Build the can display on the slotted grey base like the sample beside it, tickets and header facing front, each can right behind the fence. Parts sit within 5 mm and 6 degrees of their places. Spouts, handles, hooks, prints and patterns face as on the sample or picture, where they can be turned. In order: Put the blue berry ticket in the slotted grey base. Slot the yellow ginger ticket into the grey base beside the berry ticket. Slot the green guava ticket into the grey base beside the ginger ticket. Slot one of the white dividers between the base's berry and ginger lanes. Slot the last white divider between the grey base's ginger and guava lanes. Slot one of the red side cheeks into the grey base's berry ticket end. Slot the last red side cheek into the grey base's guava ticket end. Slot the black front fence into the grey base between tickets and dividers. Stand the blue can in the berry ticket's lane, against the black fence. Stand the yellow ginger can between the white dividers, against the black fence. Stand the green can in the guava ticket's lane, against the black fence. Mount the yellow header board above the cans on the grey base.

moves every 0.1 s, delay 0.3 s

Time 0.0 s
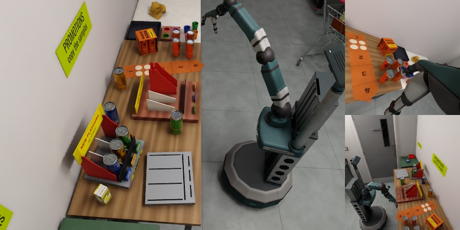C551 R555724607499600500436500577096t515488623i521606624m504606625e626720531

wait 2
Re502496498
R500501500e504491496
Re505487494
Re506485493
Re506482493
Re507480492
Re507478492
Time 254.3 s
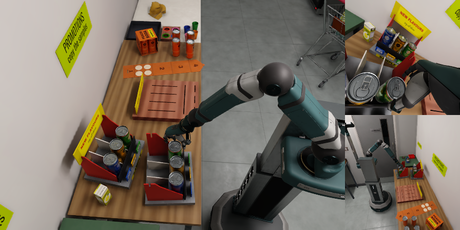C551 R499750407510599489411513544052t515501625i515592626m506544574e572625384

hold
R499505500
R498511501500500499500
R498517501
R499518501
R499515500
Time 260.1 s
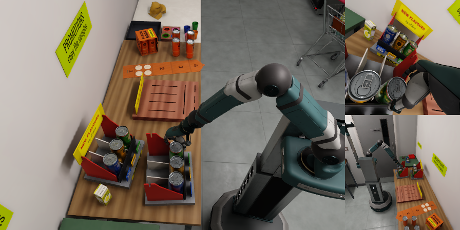C551 R500751407511599489411514543052t515501624i515592625m506543574e572625384

hold
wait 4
R499500500
hold
hold
hold
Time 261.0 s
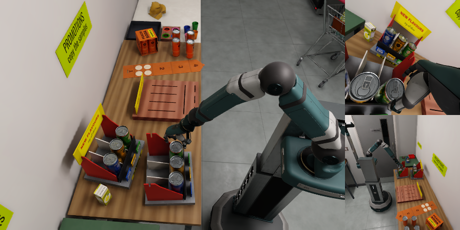C551 R500749407511599489411514543052t515501624i515592625m506543574e573624384

R501492500
R501484500
R500481500
R500483500
R500490500
hold
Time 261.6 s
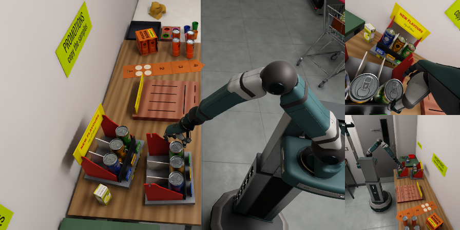C551 R500746407511599489411514543052t515501624i515592625m506543574e574622383

hold
hold
Rt500498500i501502500m499500504
Rt500494500i503507500m499502521
Rt500490500i506508501m499522542
Rt500489499i506508500m500555544
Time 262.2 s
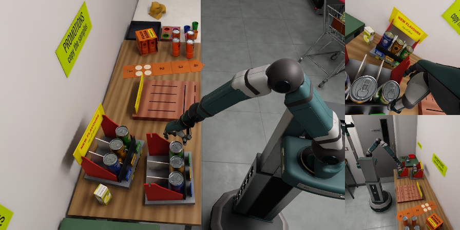C551 R500742407511599489411514543052t515501624i515592625m506543574e577620382

Ri505507499m501553528
Rm502540508
Rm501518500
hold
hold
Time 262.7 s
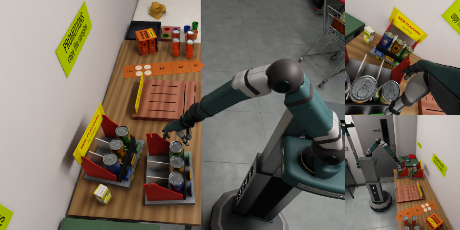C551 R500742407511599489411514543095t515489623i523604625m506594626e577620382

hold
R499492500501499500500t500510501i500494501m500494500
R497483501501498501500t500516501i500488501m500488500
R493475502502497501500t500514501m500488500
R490473504502497501500t500512500i501494499m500488500
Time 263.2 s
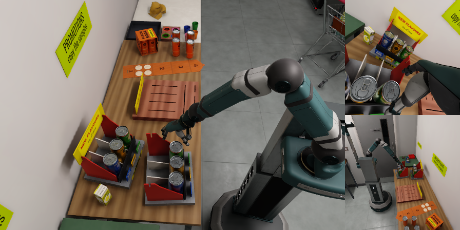C551 R500742407511599489411514543096t515489623i523604625m506606625e577620382

R487481505502497501500t500512500i501494499m500488500
R484492507502498501500t500512500i500491499m500488500
R480502508502498501500t500512500i500490500m500488500
R478506509502498501500t500510500i500489500m500488500
R481504508502498501500t500509500i500488500m500488500
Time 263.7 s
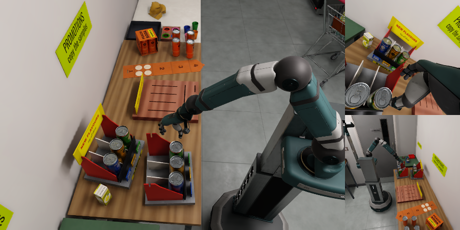C551 R494731409509599493409511539058t515513625i524587626m506584625e579618381

R486499506502498501500t500509500i500488500m500488500
R493497503t500504500i500488500m500495500
Rt500503500i500494500m500495500
Ri500499499m500498499
R500500500t501507498i500498499m500495499
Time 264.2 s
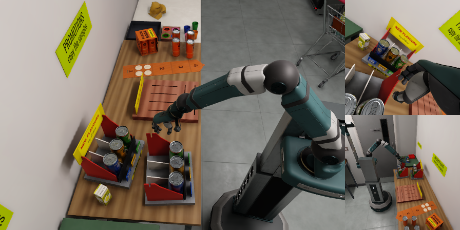C551 R486732413508600496407509536029t515525625i524571626m506568626e575622383

Rt501503499m500499499 B499500501
Rt501507498i499495499m500497499 B493500507
Rt501510498i499494499m500496499 B482500519
Rt501510497i499494499m500495498 B468499533
R501500502t499494501i501503501m500503501 B455498545
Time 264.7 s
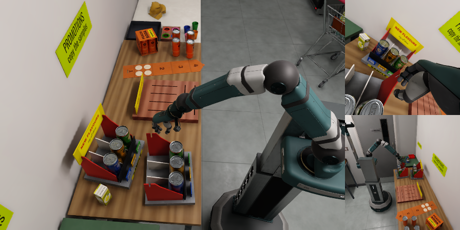C551 R486732413508600497407509536018t516531623i524564625m506563624e575622384

Rt499491503m500505502 B445497554
R500500500 B438497561
B434496565
Rt500499500 B433496566
B436496564
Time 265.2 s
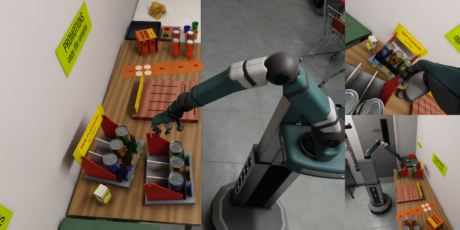C551 R486732411508600498403509522018t515531624i524564625m506564625e577622393

B443497557
B451498549
B462498537
B475499526
R500500499 B488499511
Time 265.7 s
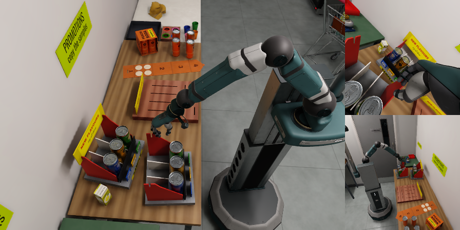C551 R486732409509600499400509500021t515529624i524565625m506565625e579622412

R500500498 B491499498
B484500490
B471500482
B457500474
R499500505 B446501468
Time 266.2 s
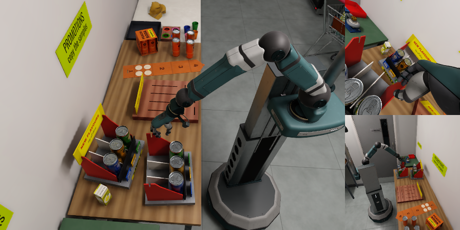C551 R486732410509600501401509494021t515529624i524565625m506565625e579622420

B439502462
B435502460
R501499500 B433502460
B434502461
B439502462
